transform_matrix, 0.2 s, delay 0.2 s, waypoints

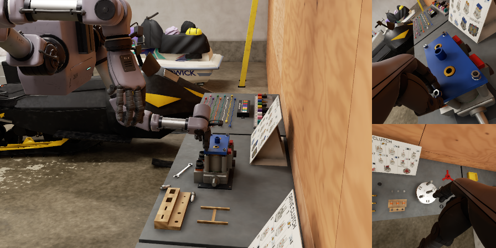R 376 -456 1452, -40 23 -89, 71 -54 -46, 96, tips 15 -12 123, 26 105 124, 5 106 125, -16 106 122, -40 102 103. L 483 392 992, 1 -1 -100, 10 -99 1, 17, tips 16 -31 124, 22 -63 126, 5 -62 125, -11 -40 66, -27 -38 59. Base. Camera 692 -1421 1753, -16 93 -33, 99 16 -2
right matrix: 0.583 0.708 -0.398 0.376 0.811 -0.538 0.231 -0.456 -0.051 -0.457 -0.888 1.452; gripper: 0.096; thumb: 0.015 -0.012 0.123; index: 0.026 0.105 0.124; middle: 0.005 0.106 0.125; ring: -0.016 0.106 0.122; little: -0.040 0.102 0.103
left matrix: 0.995 0.101 0.009 0.483 0.101 -0.995 -0.010 0.392 0.008 0.011 -1.000 0.992; gripper: 0.017; thumb: 0.016 -0.031 0.124; index: 0.022 -0.063 0.126; middle: 0.005 -0.062 0.125; ring: -0.011 -0.040 0.066; little: -0.027 -0.038 0.059
base: 0.000 0.000 0.000

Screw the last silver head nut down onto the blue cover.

right matrix: 0.585 0.705 -0.401 0.377 0.810 -0.535 0.240 -0.456 -0.045 -0.465 -0.884 1.452
left matrix: 0.826 0.564 0.003 0.484 0.564 -0.826 -0.002 0.393 0.001 0.003 -1.000 0.993; gripper: 0.016; thumb: 0.015 -0.032 0.124; index: 0.022 -0.061 0.125
